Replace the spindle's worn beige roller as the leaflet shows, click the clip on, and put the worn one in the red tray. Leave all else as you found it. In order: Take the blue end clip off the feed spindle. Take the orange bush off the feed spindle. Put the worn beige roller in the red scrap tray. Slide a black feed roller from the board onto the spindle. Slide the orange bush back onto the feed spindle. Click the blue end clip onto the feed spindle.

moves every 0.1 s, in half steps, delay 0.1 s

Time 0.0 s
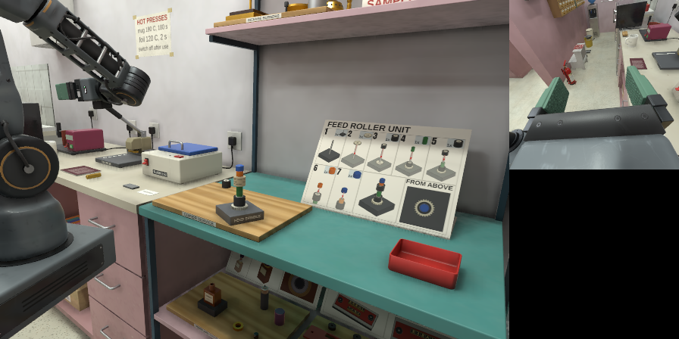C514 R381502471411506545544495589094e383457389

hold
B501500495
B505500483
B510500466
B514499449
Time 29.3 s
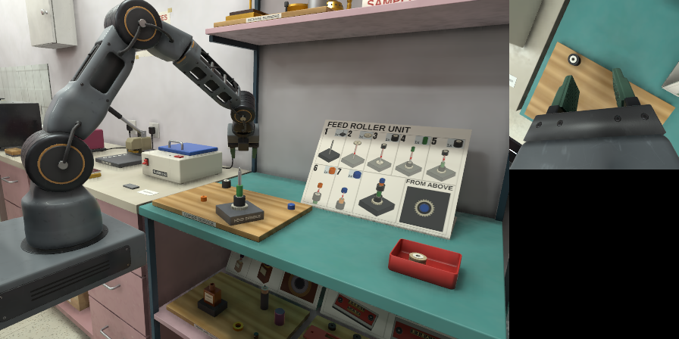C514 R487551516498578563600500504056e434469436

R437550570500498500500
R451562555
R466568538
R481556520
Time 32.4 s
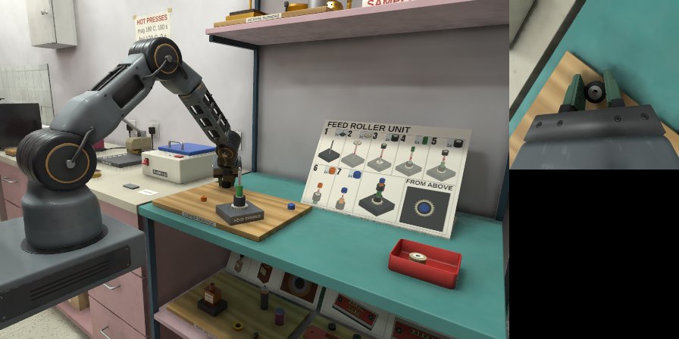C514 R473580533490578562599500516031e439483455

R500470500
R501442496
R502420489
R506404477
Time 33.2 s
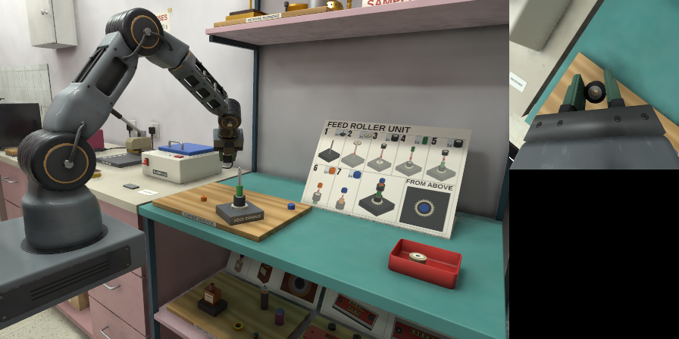C514 R475554525490577563599499516031e432470441

R520456429500528500500
R522468427498536500500
R523474423498536500500
R526480414500536500500
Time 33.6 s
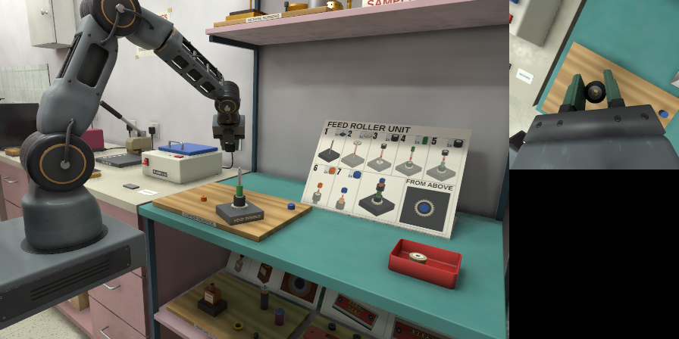C514 R479543510500577563600500499031e424463429

R526484406500538500500
R527488398500538500500
R528494396498536500500
R526500404498536500500
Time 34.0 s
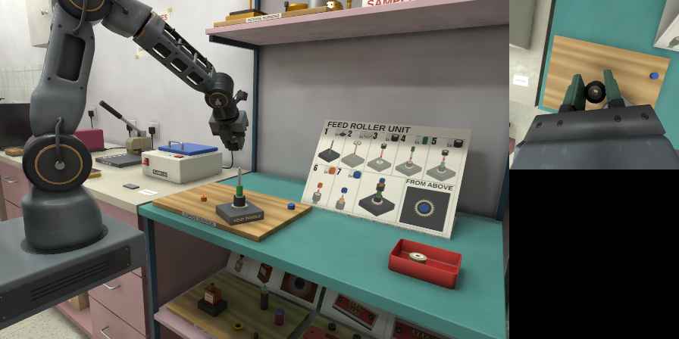C514 R484539490517577561596500473031e416458418

R524504415500536500500
R519508426500528498500
R518514432498518498500
R514520451498508500500
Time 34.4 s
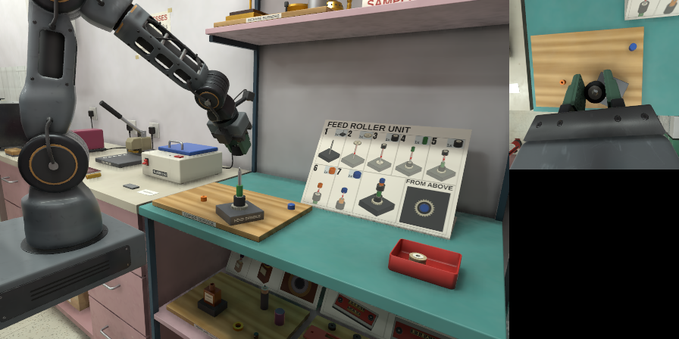C514 R489540472531577556587500451031e409457413

R507520472
R504514487
R501506496
hold
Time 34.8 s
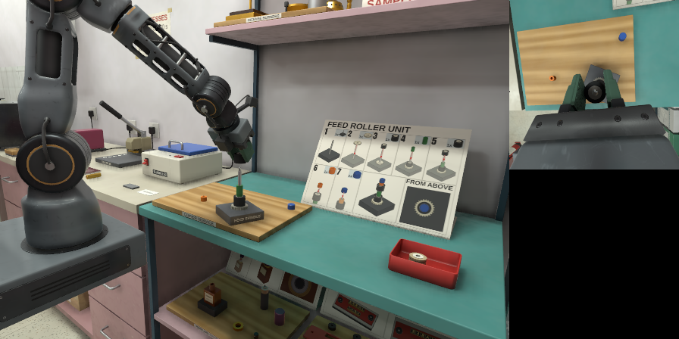C514 R491543465533577554585500448031e410457412

hold
R498508500500502500500
R498516498500504500500
R498522498
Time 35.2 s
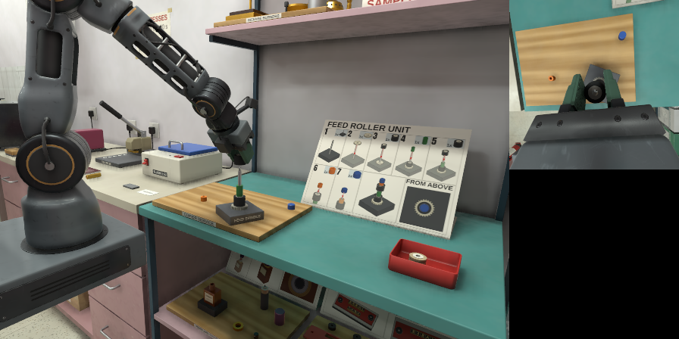C514 R491545465534578553585500447031e410457412

R500524500
R500528500
R500532500
R500538500
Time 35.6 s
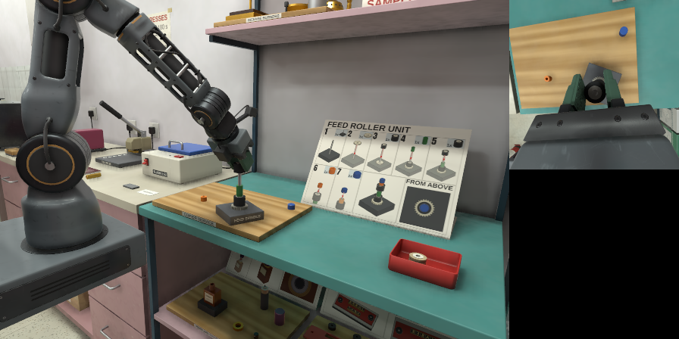C514 R491550464534578553584500446031e413458413

R500542500
R498534500
R498520500500500500513
R500510500
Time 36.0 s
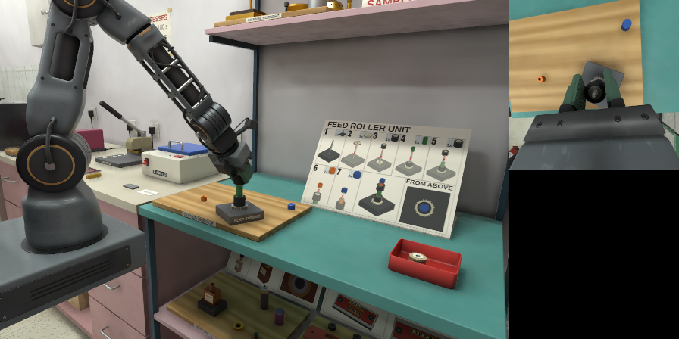C514 R491558464534577553584500446031e418459416

hold
hold
hold
hold
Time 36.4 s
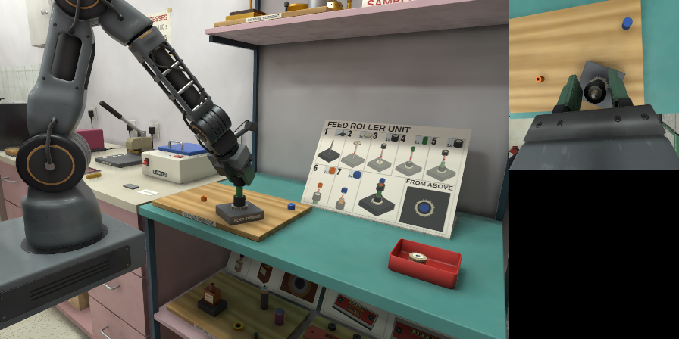C514 R491558464534578553584500446044e419459416

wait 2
R500488500
R500472500
R500448500
R496432503
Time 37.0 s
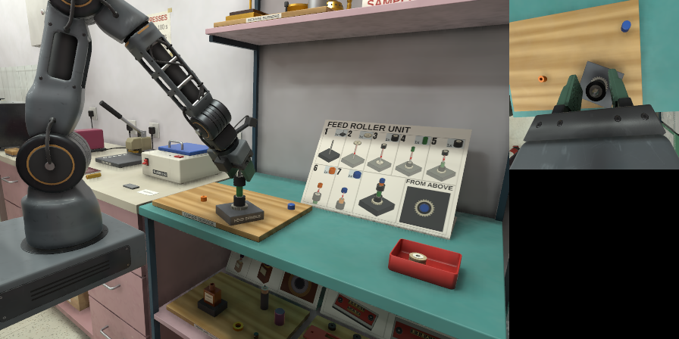C514 R491554464534578553584500446044e417458415

R481438518500492500500
R465456534498482500500
R452478549498474500500
R443494555498468502500
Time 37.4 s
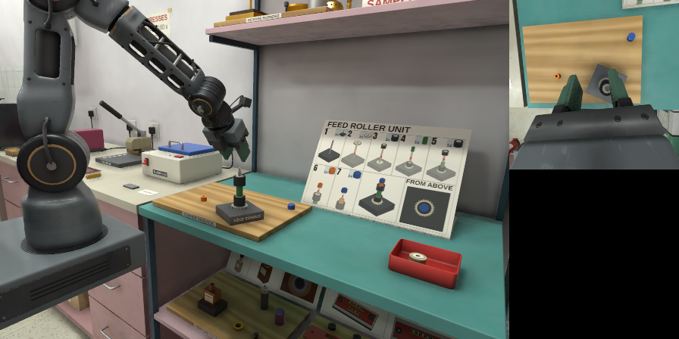C514 R486543469529578555589499454044e408457412

R441506555498466502500
R444512552498466500500
R449520547500464500500
R455524542500466502500
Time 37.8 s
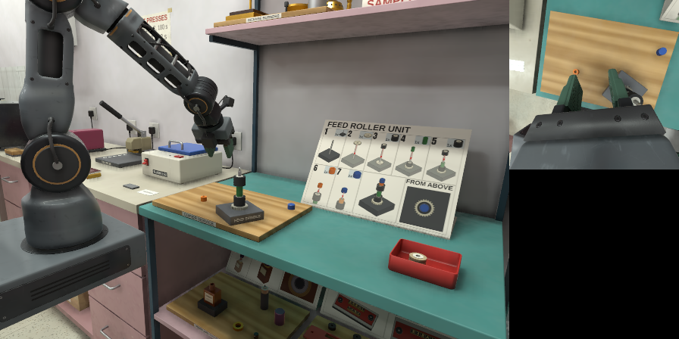C514 R474544481515579560597499477044e407457413

R458534540498470502500
R458546538498476500500
R462566535500486500500
R467582530
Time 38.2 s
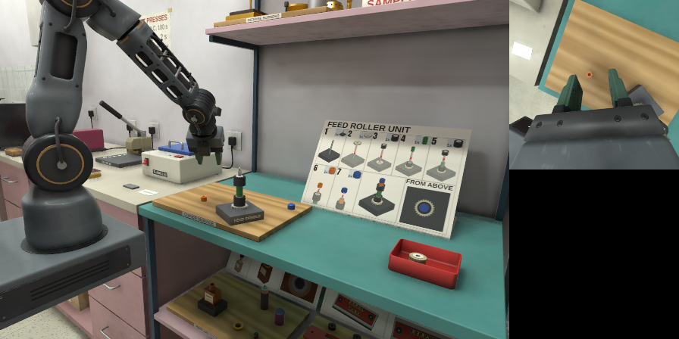C514 R463555490502579561600500497044e414458419

R479588520
R488580510
R494560503
R498538500500500500500
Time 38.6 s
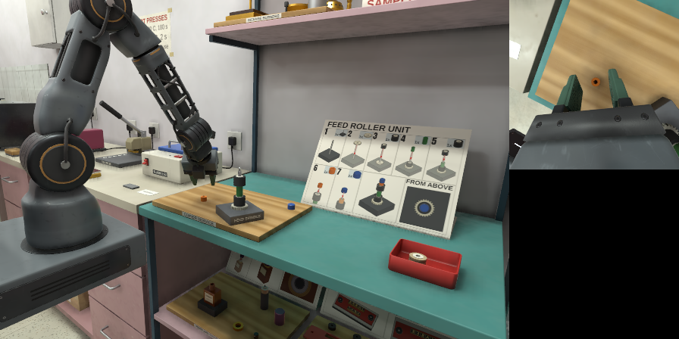C514 R460570493502579561600500497044e422461427

R500516500
R500504500
hold
hold
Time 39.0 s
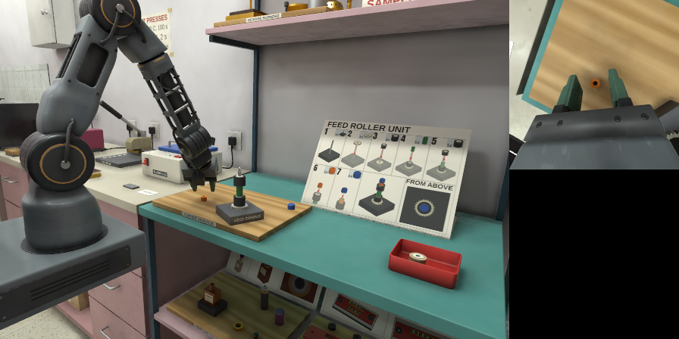C514 R460573493502579561600500497044e425463430

R500506502500500500486
R501514504
R499526508
R498532513
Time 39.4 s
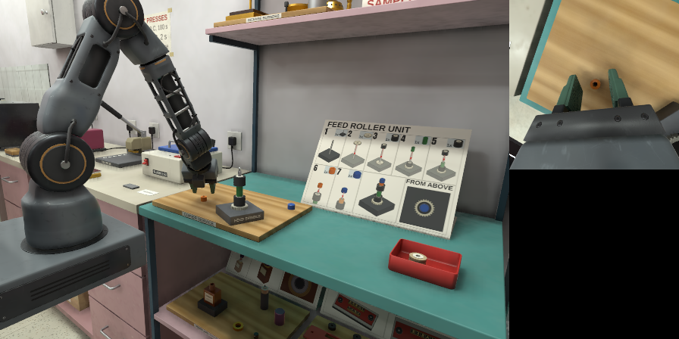C514 R460576494502579561600500497036e427465433

R498530511
R499520506
R500508502
hold
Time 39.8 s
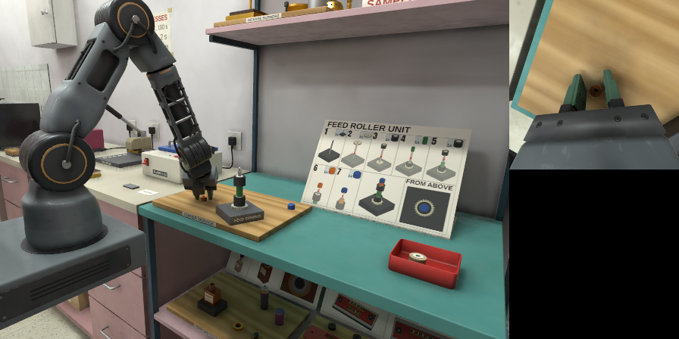C514 R460581495502580561600500497030e430467436

hold
R500500500500502500470
hold
hold
hold
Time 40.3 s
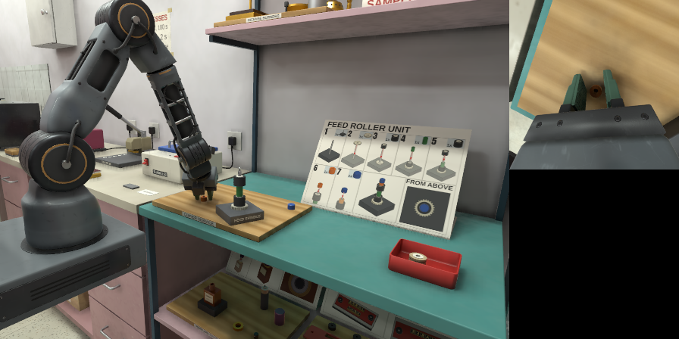C514 R460581495502579561600500497030e430467436

hold
hold
hold
hold
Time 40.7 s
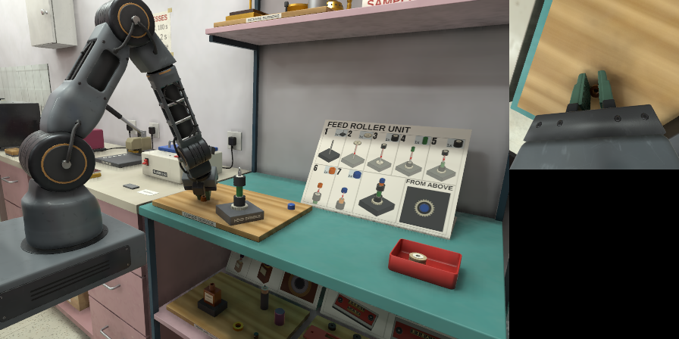C514 R460581495502579561600500497016e430467436

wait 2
R500486500
R502470500
R502446498
R505422495
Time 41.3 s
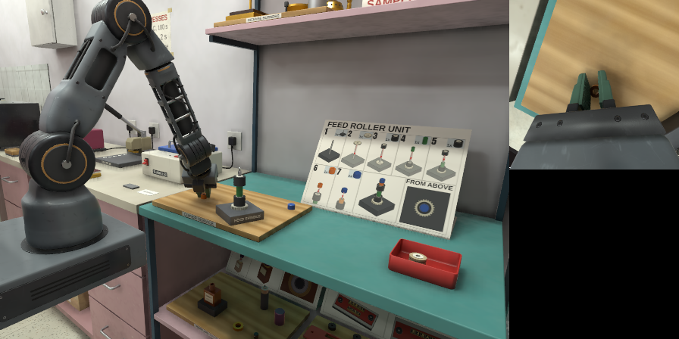C514 R460578495502579561600500497016e428466434

R510406488
R519400480
R529406470500502500500
R538416463500508500500
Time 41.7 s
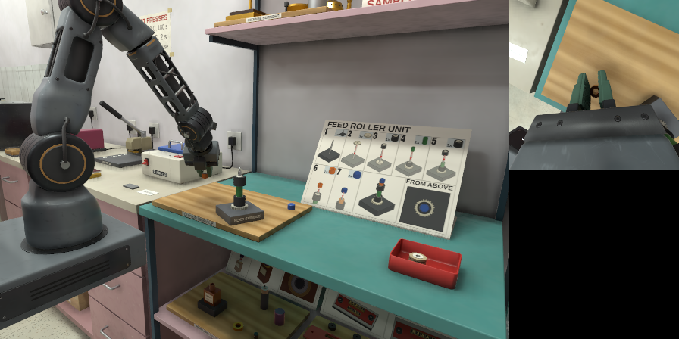C514 R462559493502579561600500497016e417459423

R545434458500520502500
R549452455500530502500
R554466450500534500500
R557476443500536498500
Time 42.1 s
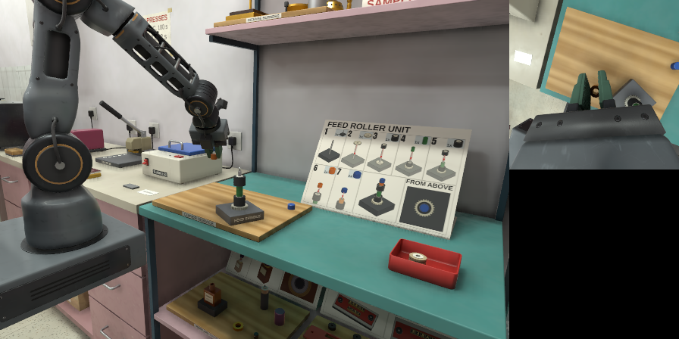C514 R472544483511579560598500481016e408457413

R564484438500536500500
R564492436498536500500
R555502446498530500500
R543510458500524500500
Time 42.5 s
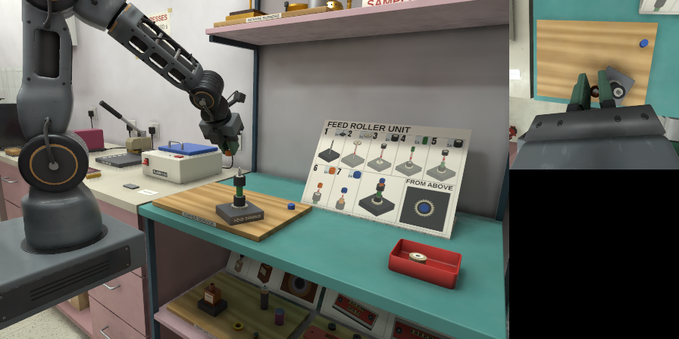C514 R484540472525579556591500459016e407457412

R529516470500514500500
R517518483
R507514493
R502506498
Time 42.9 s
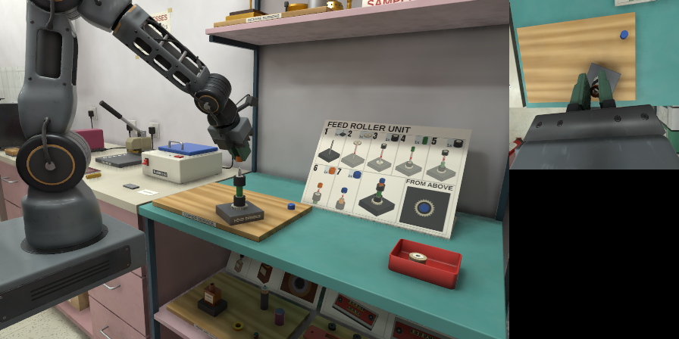C514 R491543465531579553586500449016e410457412

hold
hold
R500508500
R498516500
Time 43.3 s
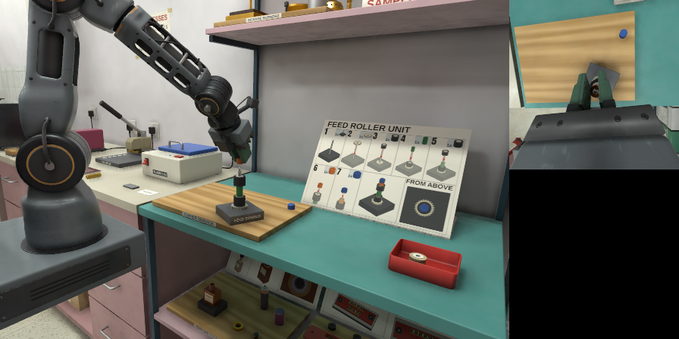C514 R491544465531579552586500449016e410457412

R498520500
R500522500
R500524500
R500522500
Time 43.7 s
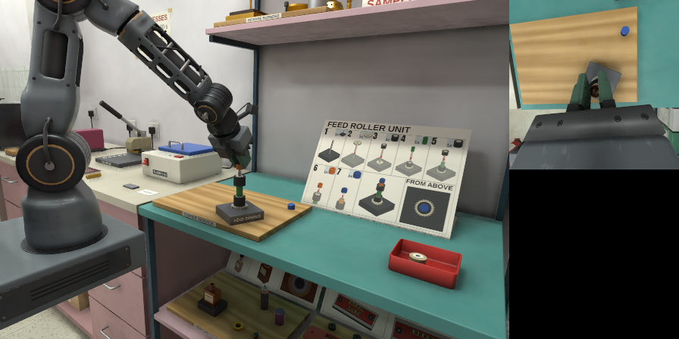C514 R491548465531579552586500449016e413458413

R500518500
R500516500500500500515
hold
hold
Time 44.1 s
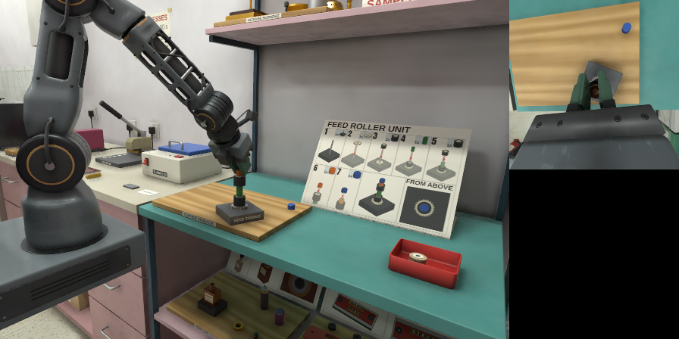C514 R491552465531579552586500449016e415458414

R500500500
hold
hold
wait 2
R500488500
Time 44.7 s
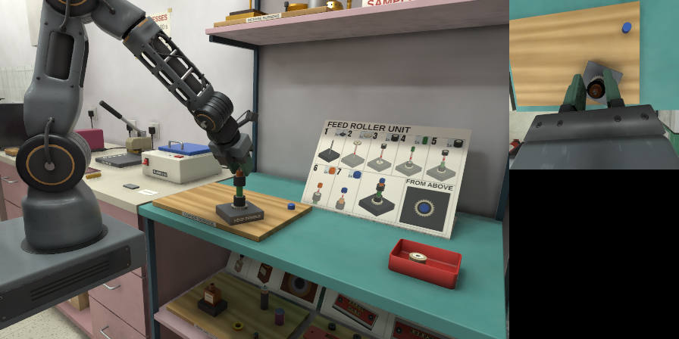C514 R491552465531579552586500449031e416458415

R502476502
R513458506
R531450513500500500515
R557466523502498500500
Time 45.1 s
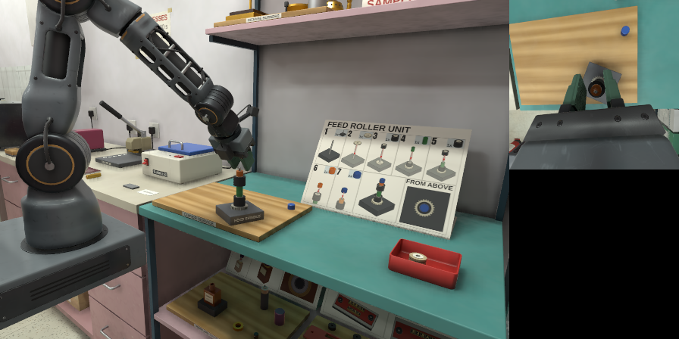C514 R493546465531579553586500449031e414458414

R581488533502494498500
R592508539502494498500
R590522537502494498500
R583538534504494497500
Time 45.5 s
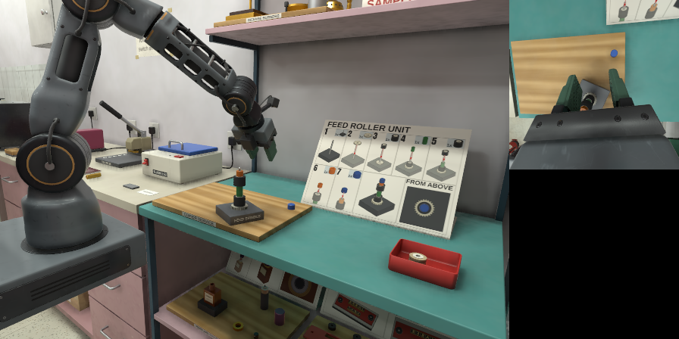C514 R510544473530579554588500452046e430463420

R574556530504494497500
R559574524
R544586517
R528586511
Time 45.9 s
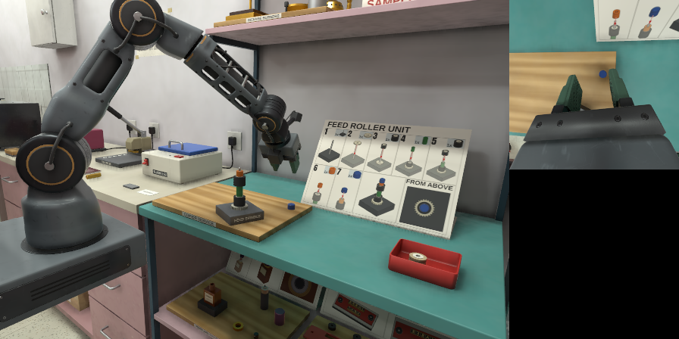C514 R523555478528578556589500455046e443470425

R515580505
R506558501
R502536500
R500516498
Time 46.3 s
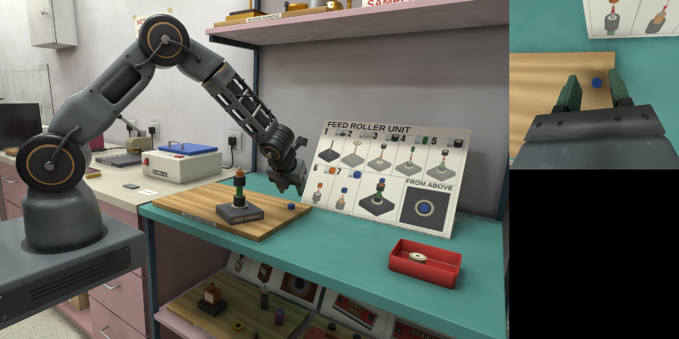C514 R527571480529577557589500455046e452478428

hold
hold
hold
R501506504500500502487
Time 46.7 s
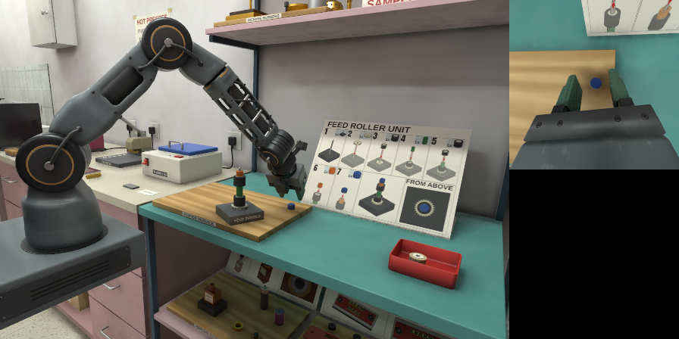C514 R527573480529577557589500455046e453479428

R503516506
R504528510500500500500
R506534509
R504528510
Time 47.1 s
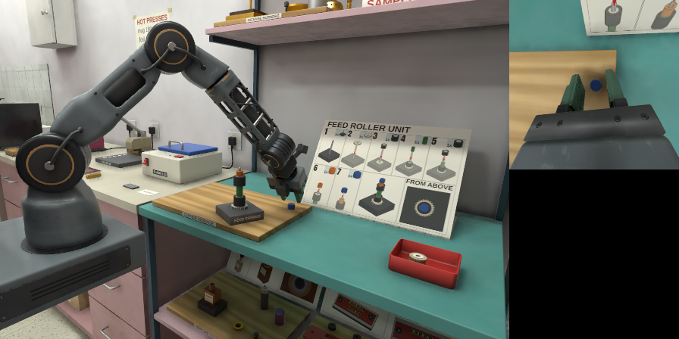C514 R528576481528577557589500455033e455481429

R503520506
R501508504
hold
R500500500
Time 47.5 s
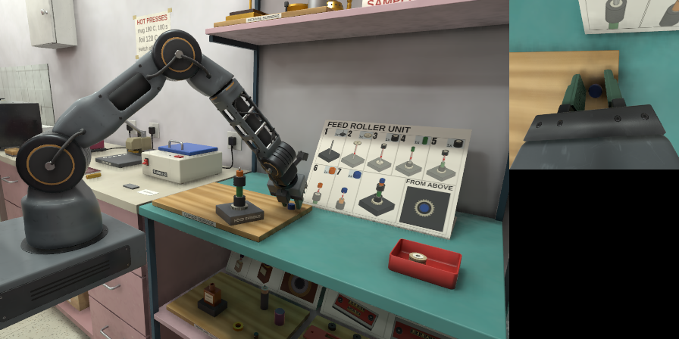C514 R528581482529577557589500455033e457484431

R500500500500500500467
hold
R500500500
hold
hold
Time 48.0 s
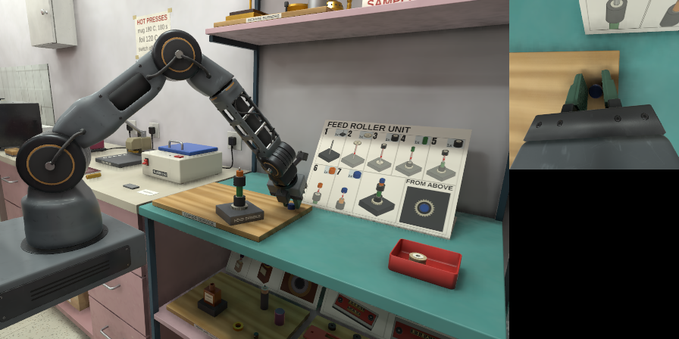C514 R528581482529577557589500455021e457484431

hold
hold
hold
R500486500
R500468500
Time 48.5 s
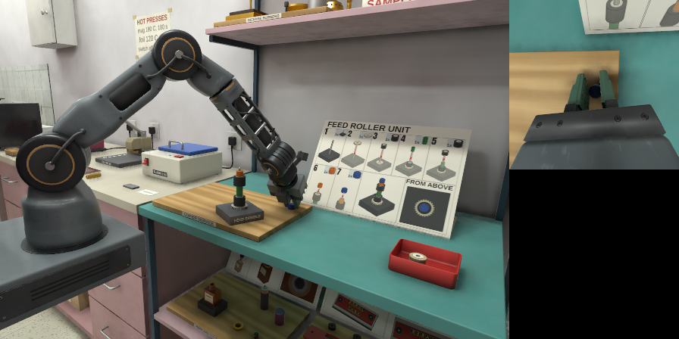C514 R528580482529577557589500455020e457483431

R498442498
R493418497
R484402491
R475398484
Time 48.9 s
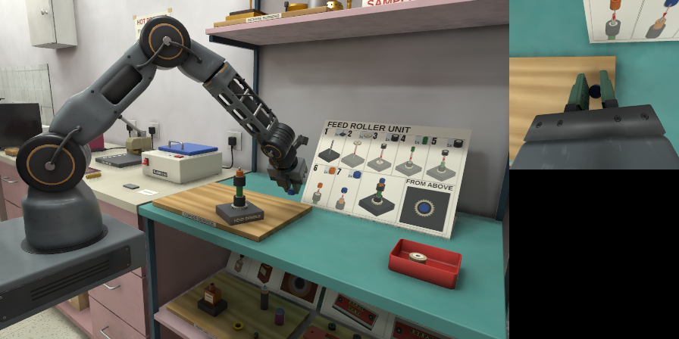C514 R527564481529577557589500455020e449475428

R460404479
R446412471
R430428461500498500500
R419446455
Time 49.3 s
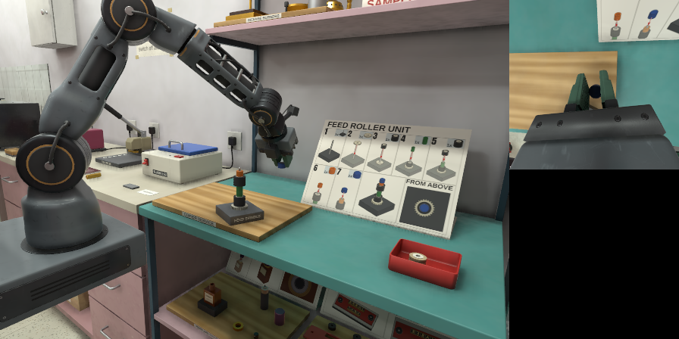C514 R518547476529577557589500455020e438467423

R410464451
R408480449498496502500
R410496451
R421508457
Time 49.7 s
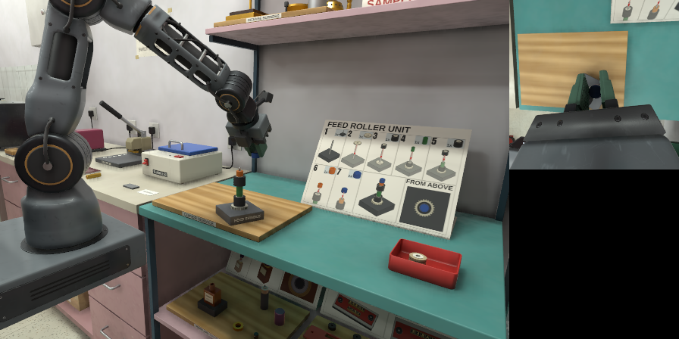C514 R499540466528577557590500457020e418459415

R444516469500498500500
R469520483
R491516494
R498506498
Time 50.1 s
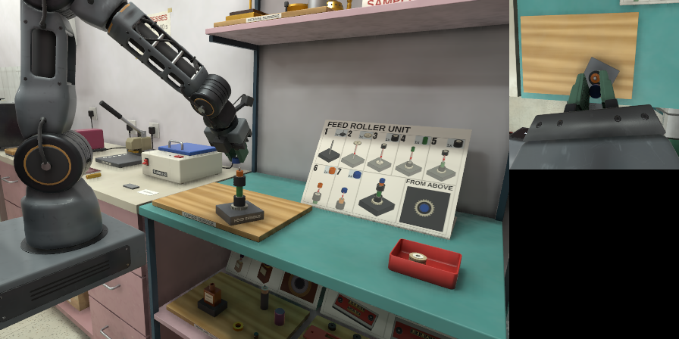C514 R489543460527577557590500457020e408457411

hold
hold
R503502508
R507504517
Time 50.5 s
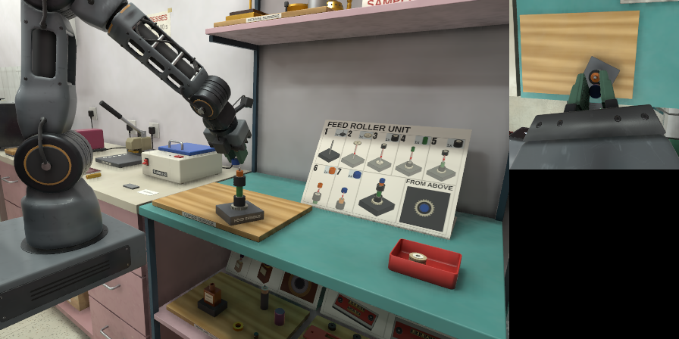C514 R489543460527577557590500457020e408457411

R510508525
R510512525
R507512515
R501512506
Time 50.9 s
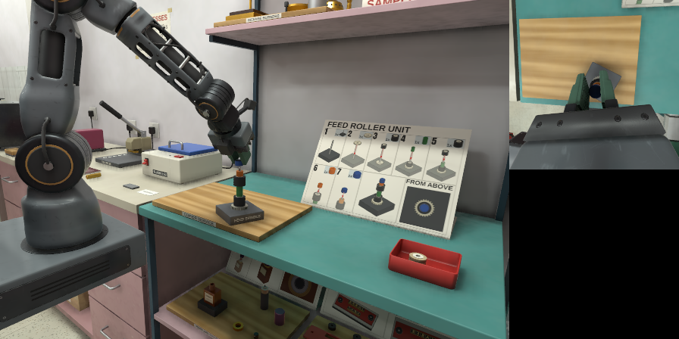C514 R491546465527577557590500457020e412458413

R500510500
R500508500
R500506500
hold
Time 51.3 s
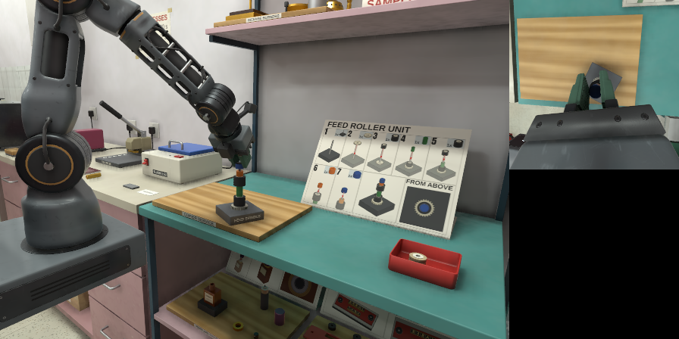C514 R491547465527577557590500457020e413458413

hold
hold
R500504500
R500508500
R500512500
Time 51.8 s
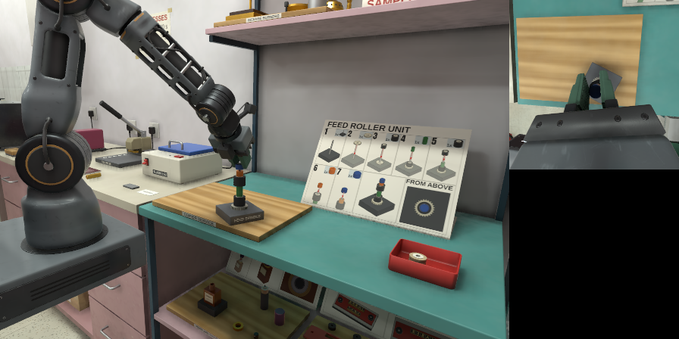C514 R491548465527577557590500457020e414458413

R500512500
R498516500
R498520500
R498520500
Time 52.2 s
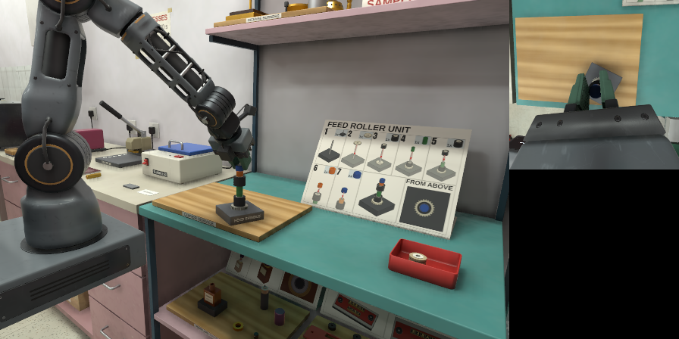C514 R491549465528577558590499457020e415458414

hold
R498514500
R498506500
R498500500
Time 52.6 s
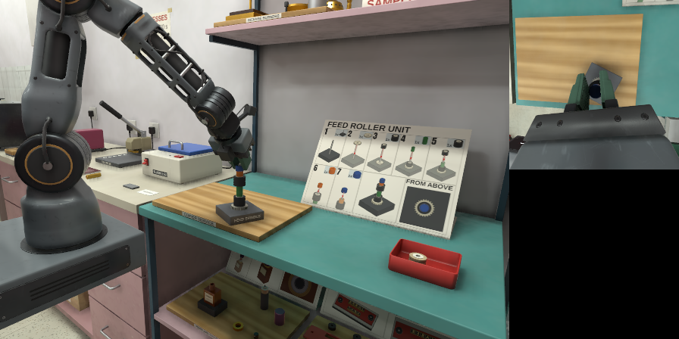C514 R491549465528577558590499457020e415458414

R498494500
hold
hold
R498500500
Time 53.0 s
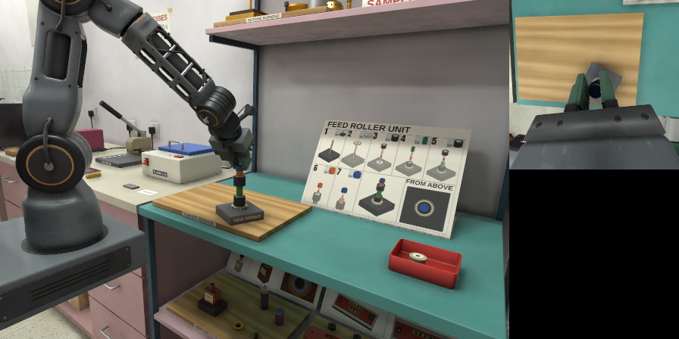C514 R491549465527577557590500457020e414458414

hold
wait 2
R500500500
hold
hold
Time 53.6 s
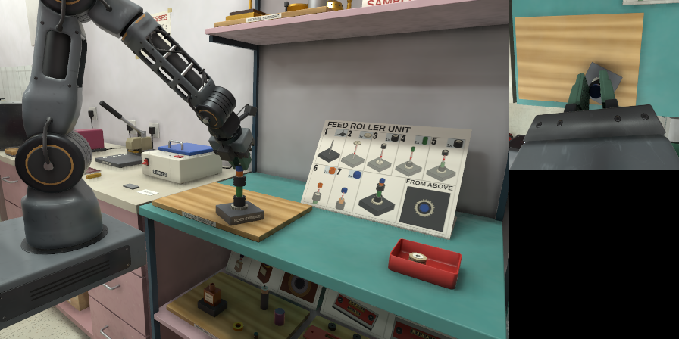C514 R491549465527577557590500457020e415458414

hold
R500500500500500500516
hold
hold
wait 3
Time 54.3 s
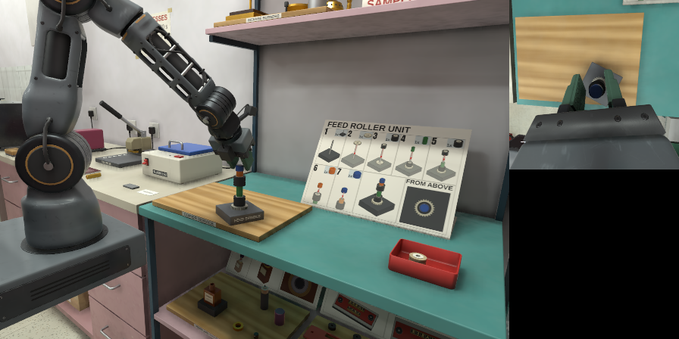C514 R491549465527577557590500457036e415458414

R500500500500500500534
R500490500
R500476500
R495458493
